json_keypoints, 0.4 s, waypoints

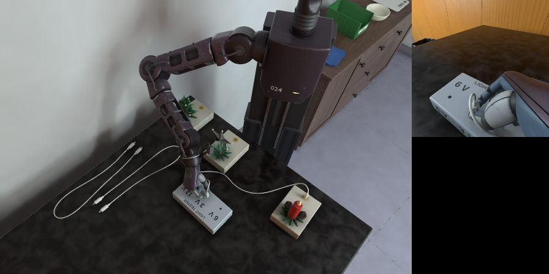R 408 -181 1063, 8 61 -79, 97 -21 -7, 0, tips 15 33 104, 13 51 105, 5 38 53, -8 36 47, -18 35 43. Base. Camera 856 -52 2071, -55 -16 -82, -28 96 0
{"arm": {"points": [398.4, -253.6, 1158.2, 397.8, -178.8, 1063.9, 417.3, -183.1, 1062.5], "thumb": [15.4, 32.7, 103.7], "index": [13.0, 51.1, 105.0], "middle": [5.4, 37.7, 52.6], "ring": [-8.4, 36.4, 47.2], "little": [-18.4, 34.9, 42.9]}, "base": [0.0, 0.0, 0.000]}

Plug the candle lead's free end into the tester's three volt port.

{"arm": {"points": [396.0, -254.9, 1149.1, 394.4, -180.4, 1054.5, 413.9, -184.8, 1052.8], "thumb": [16.6, 57.6, 90.8], "index": [18.5, 25.2, 92.7], "middle": [5.3, 37.9, 53.0], "ring": [-8.5, 36.6, 47.0], "little": [-18.2, 34.9, 42.9]}, "base": [0.0, 0.1, 0.000]}
